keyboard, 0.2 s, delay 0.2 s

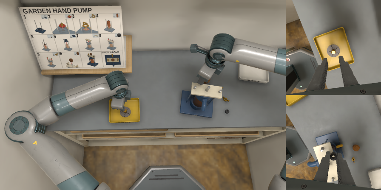R 258 865 396, 1 100 1, 57 -1 82, 18. L -96 979 319, 0 100 0, 16 0 99, 32. Base. Camera 1916, 0 94 35, 100 0 0

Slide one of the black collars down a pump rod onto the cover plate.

R> a1 r1 x10
